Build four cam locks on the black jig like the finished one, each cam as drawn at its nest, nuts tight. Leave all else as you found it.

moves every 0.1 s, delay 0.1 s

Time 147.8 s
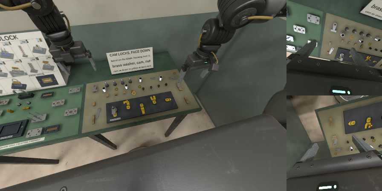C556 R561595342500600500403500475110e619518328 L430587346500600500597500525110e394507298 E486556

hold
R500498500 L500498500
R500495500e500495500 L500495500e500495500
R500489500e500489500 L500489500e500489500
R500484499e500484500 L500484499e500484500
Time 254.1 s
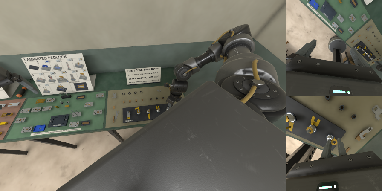C558 R551669341500600500564500577020e599563360 L383587304500600500581500558110e375502244 E464558

R497504493
R498503497
hold
hold
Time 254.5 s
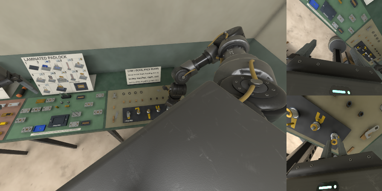C558 R550670337500600500563500578020e596565361 L383587304500600500581500558110e375502244 E464558

R501502501499499500500
R501505501
R501505501e503507496
R500504500
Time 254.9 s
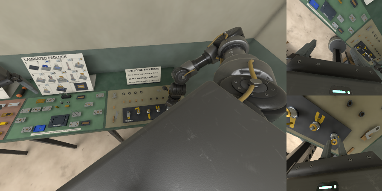C558 R550672338500600499562501579020e596566360 L383587304500600500581500558110e375502244 E464558

R500503500
R500503500
hold
hold
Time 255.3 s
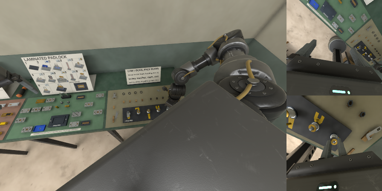C558 R550673338500600499562501578020e596567360 L383587304500600500581500558110e375502244 E464558

hold
R500503500
R500506500
R500506500
R500505500
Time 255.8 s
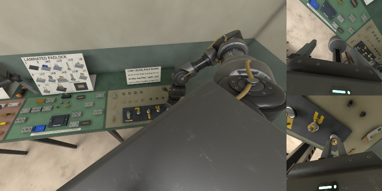C558 R550675338500600499562501579020e596568360 L383587304500600500581500558110e375502244 E464558

R500505500
R500504500
hold
R500501500
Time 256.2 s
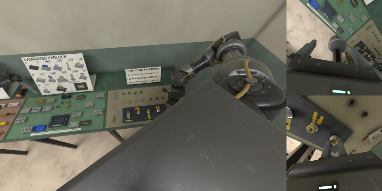C558 R550676338500600499562501578020e596569360 L383587304500600500581500558110e375502244 E464558

hold
hold
R500501500500500500510
R500501500500500500508
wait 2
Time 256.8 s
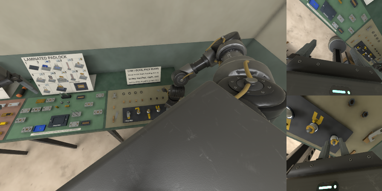C558 R550676338500600499562500578029e596569360 L383587304500600500581500558110e375502244 E464558

hold
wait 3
R500493500500502500500
R501487502500505500500
R503483509500515500500
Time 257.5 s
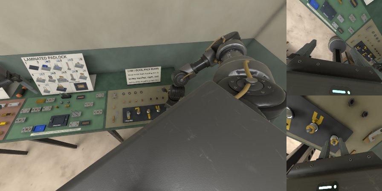C558 R550675338500600499563501578028e596569360 L383587304500600500581500558110e375502244 E464558

R507483517500527500500
R510489525500538500500
R513496532500546500500
R514500535500551500500
